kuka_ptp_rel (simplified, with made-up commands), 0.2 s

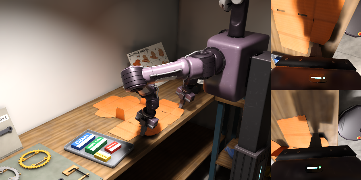R joints 83 38 -117 110 -55 -30 66, 426 -139 881, 26 0 -97, -96 -3 -26, 0. L joints 82 64 -121 121 -50 -35 60, 377 262 881, 25 6 -97, -94 -20 -26, 0. Torso joints 832. Base. Camera -603 1311 1770, 64 -65 -41, -71 -70 1

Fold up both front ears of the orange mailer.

R: PTP_REL {A1 1.23, A2 -0.33, A3 1.49, A4 1.25, A5 -2.80, A6 0.88, A7 2.22}
R: GRIP(0.4)
L: PTP_REL {A1 1.26, A2 -0.23, A3 1.39, A4 1.65, A5 -3.47, A6 0.45, A7 2.91}
